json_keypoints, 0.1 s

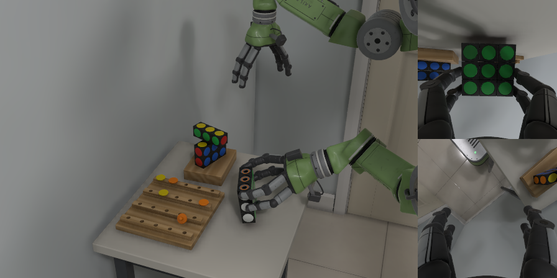R 460 -260 967, 0 0 -100, 65 76 0, 126, tips 18 -74 147, 18 74 147, -18 74 147, -18 -74 147. L 391 93 859, 89 22 -41, -24 97 0, 84, tips 19 51 147, 18 -49 147, -18 -49 147, -18 51 147. Base. Camera 156 949 1518, 31 -80 -52, -94 -35 -2
{"right": {"points": [460.1, -259.5, 1086.6, 412.5, -314.8, 966.5, 508.1, -204.3, 966.6], "thumb": [18.4, -73.8, 146.7], "index": [18.4, 73.7, 146.7], "middle": [-18.4, 73.7, 146.7], "ring": [-18.4, -73.7, 146.7]}, "left": {"points": [284.7, 66.6, 907.9, 378.3, 143.8, 859.1, 403.7, 42.8, 859.0], "thumb": [18.6, 51.0, 147.2], "index": [18.4, -49.2, 146.8], "middle": [-18.4, -49.2, 146.7], "ring": [-18.4, 50.7, 146.7]}, "base": [0.0, 0.0, 0.000]}

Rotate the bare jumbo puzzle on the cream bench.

{"right": {"points": [460.1, -259.7, 1086.4, 412.5, -314.9, 966.3, 508.1, -204.4, 966.5], "middle": [-18.4, 73.6, 146.7]}, "left": {"points": [277.4, 64.8, 886.0, 378.1, 136.2, 851.9, 399.9, 49.3, 852.1], "thumb": [18.5, 38.0, 147.1], "index": [18.4, -29.1, 145.8], "middle": [-18.4, -28.0, 145.7], "ring": [-18.4, 27.8, 145.7]}}
